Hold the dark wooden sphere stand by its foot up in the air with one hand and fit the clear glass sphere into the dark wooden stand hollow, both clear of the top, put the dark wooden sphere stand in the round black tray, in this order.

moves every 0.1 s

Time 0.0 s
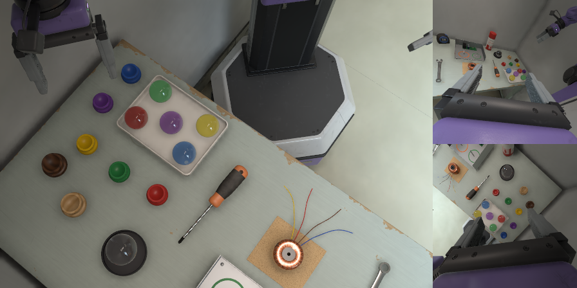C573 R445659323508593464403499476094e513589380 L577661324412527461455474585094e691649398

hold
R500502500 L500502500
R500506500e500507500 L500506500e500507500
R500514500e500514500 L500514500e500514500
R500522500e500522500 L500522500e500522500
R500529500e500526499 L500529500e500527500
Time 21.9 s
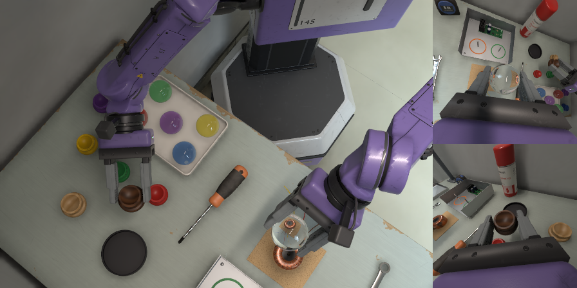C573 R459716286507541409400503494051e507632363 L524691268448578464425479562059e609660350

R572490478495475499500e507498506 L495490508496509499500
R571489480496475500500e507499506 L495489508496509499500
R571487482496476500500e507499505 L496490508497509499500
R570486484496476499500e506499505 L496490507497508499500
R571485486496476499500e505500504 L496492507498507499500
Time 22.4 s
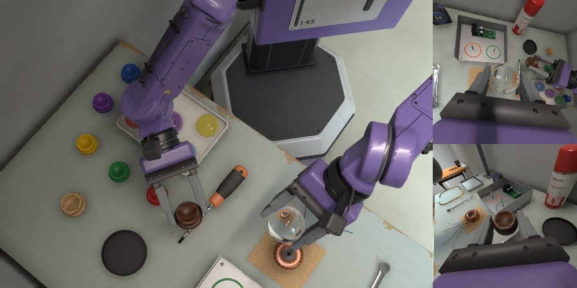C573 R487711278537536414408502462051e511632365 L522688271445577467433483572059e609659350

R570485488495475499500e505500502 L497493505498505499500
R568485489495476499500e504501500
R564486490496477499500e504502498
R552488492497482499500e502502497
R538491494498486499500e501501497
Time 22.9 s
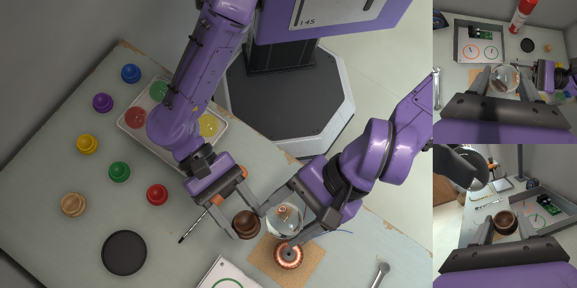C573 R513706273562531428424500435051e513632366 L521686272444577468436485575059e609659350

R524494497 L500499501
R514496498499495500500
R507498499
hold
R502500500499499500500
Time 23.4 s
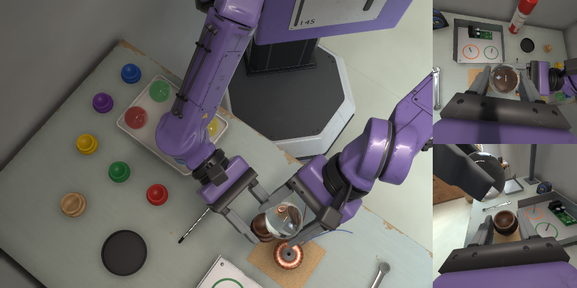C573 R519705272567531432429500429051e513633365 L521686272444577468436485575059e609659350

hold
hold
hold
L495505501
L490512502499501500500
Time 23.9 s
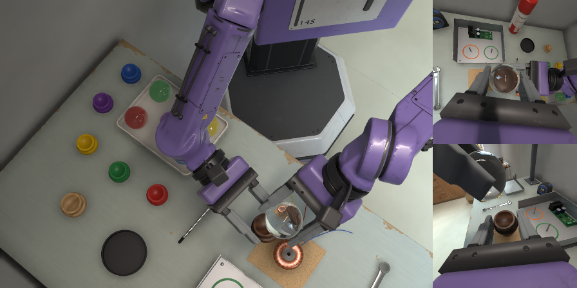C573 R520705272568530433430499429051e513633365 L521687272444577468436485575059e609659350

L486519502
L485521502
L489518502
L494513501
L499510499
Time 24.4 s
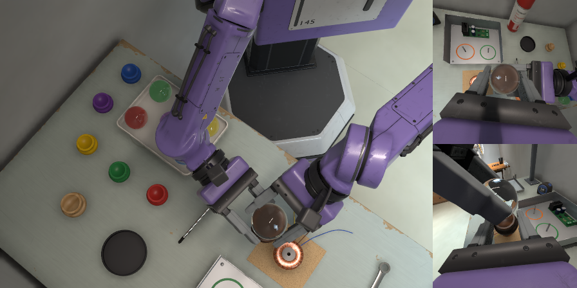C573 R520705272568530433430499429051e513633365 L516694273444577468436486576059e607662349

L501508498
L502508498
L502507498
L502505499
hold
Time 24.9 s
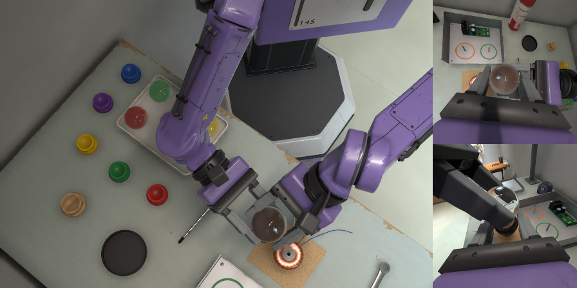C573 R520705272567530433430499429051e513633365 L517697272444576467436486576059e607663348

hold
hold
hold
L500501501500500500510
L500501501500500500509
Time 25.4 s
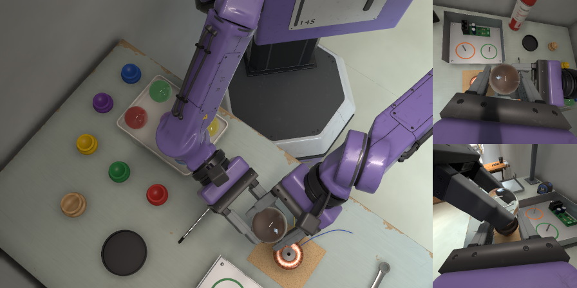C573 R520705272567530433430499429050e513633365 L517698272444576467436486576066e608663348

hold
hold
L501498500
L504492501e501494503
L509484503
L515472505
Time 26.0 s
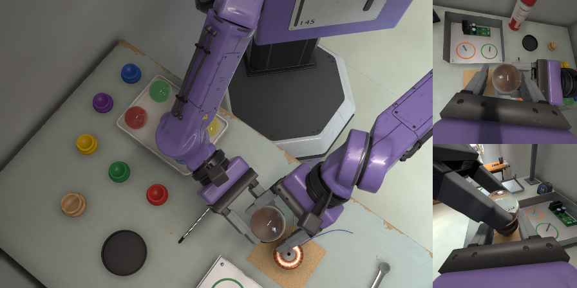C573 R520705272568530433430499429050e513633365 L518696272444576468436486576068e608662349

R498499501500501500500 L520461508500500500503
R489500500500503500500 L519452512
R477502499501507500500 L514448518501500500508
R459505497501512500500e492500495 L507447521
R443509496501517500500e491502493 L502451523500500500515
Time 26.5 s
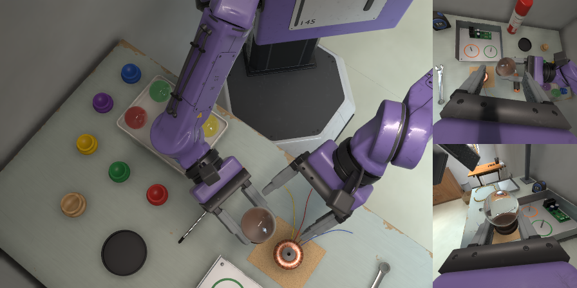C573 R514706272563531429425500433050e512632364 L524679277444576468436486576079e612654353

R432510495501520500500e488503489 L499460520
R427512494501522500500e485504487 L499470516
R425512492502522501500e483505485 L499481510
R424514490502522501500e482507482
R424514489502522501500e481510480
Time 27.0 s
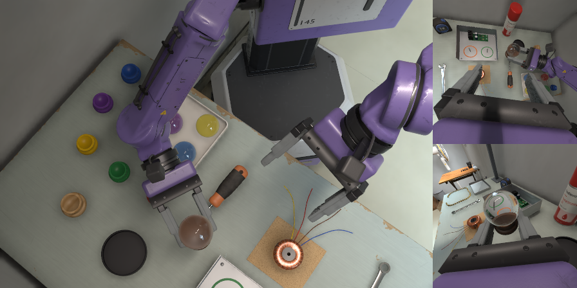C573 R489710269544532416411501454050e506634359 L524667283444576467436486576094e612649357

R425515487501522501500e480512478
R427515486501521501500e480514477
R432514486501519501500e481515477
R444511489501516501500e485513481
R459508492501512500500e489510487 L501500500
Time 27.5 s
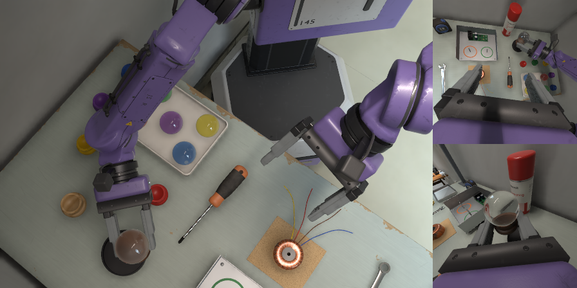C573 R458717264517535408402501482050e498639350 L523667283444576467436486576094e612649357

R475504496
R486501498500504500500
R493500499
hold
R499499500500501500500
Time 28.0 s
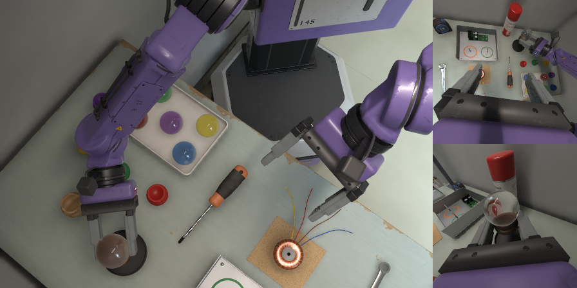C573 R451718262511535407401501489050e496641348 L524667283444576467436486576094e612649357

R500499500
hold
hold
R500507500
R500516500499500501500
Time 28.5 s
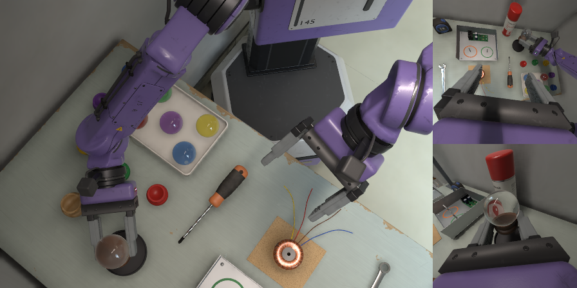C573 R451719262510536407401501489050e496641348 L524667283444576467436486576094e612649357

R501526500e491512486
R501530500
R501529500e484512488
R500525500e479509494
R500519500e482506497
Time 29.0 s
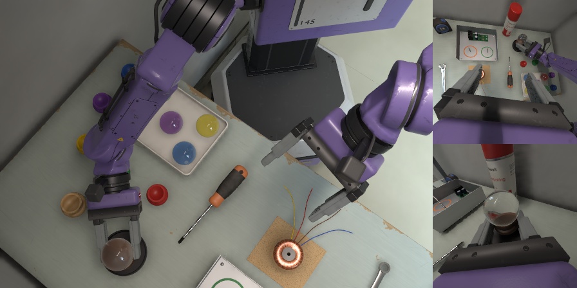C573 R451730262510535407401500489050e490646343 L524667283444576467436486576094e612649357

R501515501
R501511501
R501510500
hold
R500503500
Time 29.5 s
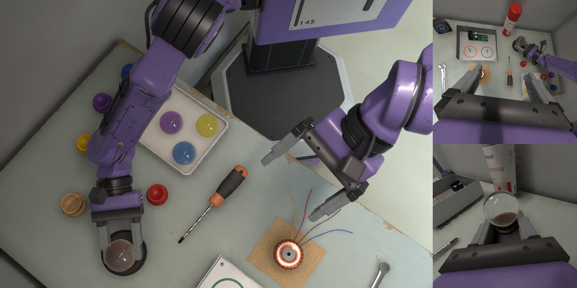C573 R451735262510535407401500489050e486648342 L524667283444576467436486576094e612649357

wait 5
R500498501
hold
hold
R501499501
R501501501e495499501
Re493499502
R500501500
